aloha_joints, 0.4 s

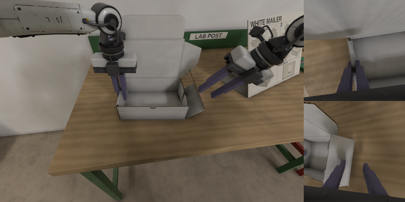R joints 102 63 -94 105 -72 67 -135, 504 -207 79, 25 45 -86, -1 -89 -46, 51. L joints 113 22 -112 82 -67 81 -126, 515 115 46, 0 1 -100, 0 -100 -1, 9. Torso joints 211. Base. Head 0 45. Camera 151 0 383, 71 0 -71, 0 -100 0
[1.972, 0.388, -1.960, 1.426, -1.167, 1.418, -2.206, 0.07, 1.786, 1.094, -1.633, 1.829, -1.265, 1.164, -2.364, 0.40, 0.211, 0.000, 0.000, 0.000, 0.000, 0.786]

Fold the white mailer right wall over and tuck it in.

[1.966, 0.387, -1.962, 1.428, -1.169, 1.409, -2.206, 0.05, 1.827, 1.092, -1.687, 2.129, -1.666, 0.938, -1.892, 0.45, 0.211, 0.000, 0.000, 0.000, -0.002, 0.785]
